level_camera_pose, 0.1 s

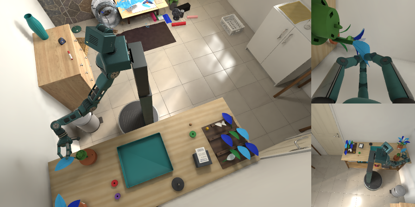R -627 1193 117, 30 -3 -95, -27 -96 -6, 1, tips 0 -7 152, 10 6 152, -7 4 152. Base. Camera 1478, -1 92 40, 100 1 0
R343798279530497405473404494001t500500500i500500500m500500500 B500500500

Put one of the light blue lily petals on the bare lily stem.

R344799279531497405472404494000t500506497i492495496m507496496
